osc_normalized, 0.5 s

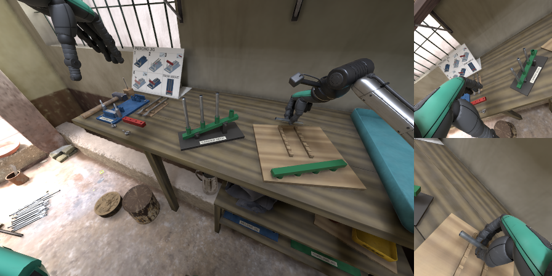R 661 -182 943, -2 8 -100, 99 12 -2, 7, tips 15 35 124, 24 57 126, 6 58 125, -10 42 56, -22 42 51. L 439 312 1181, 0 0 -100, -100 0 0, 96, tips 15 12 123, 21 -106 124, 4 -106 125, -13 -107 122, -28 -104 102. Base. Camera 164 19 1259, 73 18 -66, 20 -98 -4

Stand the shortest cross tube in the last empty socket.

[0.008, 0.280, 0.264, 0.544, 0.102, 0.048, 1.00, 0.000, 0.000, 0.000, 0.000, 0.000, 0.000, 0.000, 0.000, 0.000, 0.000, 0.000, 0.000, 0.000, 0.000, 0.000, 0.000, 0.000, 0.000, 0.000, 0.000, 0.000, -1.00, 0.000, 0.000, 0.000, 0.000, 0.000, 0.000, 0.000, 0.000, 0.000, 0.000, 0.000, 0.000, 0.000, 0.000, 0.000, 0.000, 0.000, 0.000]
